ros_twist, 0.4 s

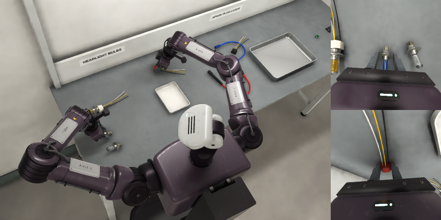R 699 -169 866, 19 29 -94, -84 54 0, 29. L 428 218 874, -1 -41 -91, -100 2 0, 41. Base. Camera -194 342 2110, 43 -30 -85, -43 -90 10

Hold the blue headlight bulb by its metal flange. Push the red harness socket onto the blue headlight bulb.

right_twist: {linear: {x: 0.004, y: 0.004, z: 0.050}, angular: {x: 0.00, y: 0.00, z: 0.00}}
right_gripper: {position: 0.014}
left_twist: {linear: {x: 0.002, y: -0.001, z: 0.030}, angular: {x: 0.00, y: 0.00, z: 0.00}}
left_gripper: {position: 0.027}
cmd_vel: {linear: {x: 0.000, y: 0.000}, angular: {z: 0.000}}
